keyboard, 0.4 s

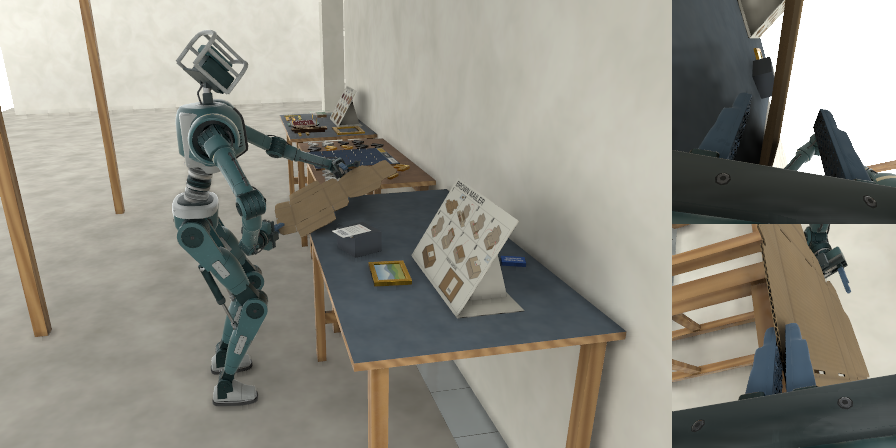R -243 774 2098, 51 -3 86, -1 -100 -3, 5. L 40 635 2372, 27 -6 -96, -44 -89 -7, 56. Base. Camera 1567, -1 34 94, 100 2 0

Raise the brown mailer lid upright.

R> x5 L> d1 r1 s2
